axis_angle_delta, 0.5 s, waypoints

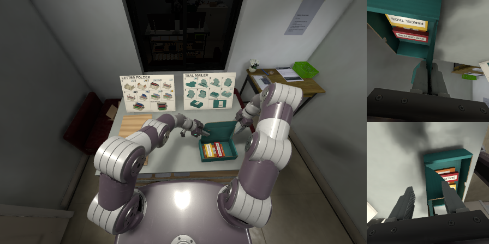R 478 -348 180, -4 24 -97, -100 -9 2, 55. L 469 -172 143, 0 -77 -64, 100 0 0, 9. Base. Camera 17 -6 865, 60 -2 -80, -4 -100 0

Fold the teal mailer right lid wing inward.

right position: 0.2 2.3 0.0; rotation: 0.11 0.05 0.99 2.8; gripper: 3.4
left position: 0.1 -0.1 -0.1; rotation: -0.17 0.30 0.94 0.4; gripper: 0.0
base: 0.0 0.0 0.0
